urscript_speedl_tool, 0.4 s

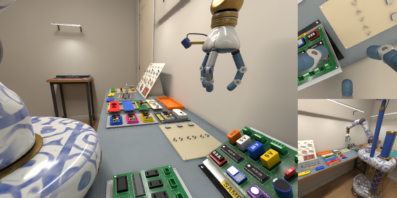R 192 57 385, 1 100 1, 70 -1 71, 62, tips 0 -39 147, 34 20 147, -34 19 147. Base. Camera 265, 0 26 97, 100 -2 0

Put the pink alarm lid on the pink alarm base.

speedl(in_tool([-0.059, -0.019, 0.001, 0.02, 0.01, -0.13]), a=5)
rq_move(144)
set_thumb([0.000, 0.000, 0.000])
set_index([0.000, 0.000, 0.000])
set_middle([0.000, 0.000, 0.000])
set_base([0.000, 0.000, 0.000])
